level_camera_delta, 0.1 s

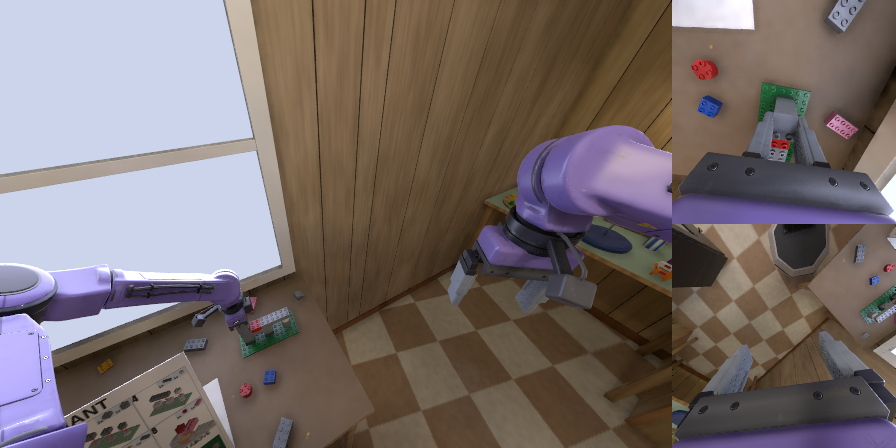R 242 306 208, 0 100 0, -99 0 13, 94. L -295 696 364, 0 100 1, -45 -1 89, 31. Base. Camera 795, 0 61 79, 100 0 0

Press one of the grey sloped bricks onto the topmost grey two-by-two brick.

R500500501500500500500 L500500500500500500517
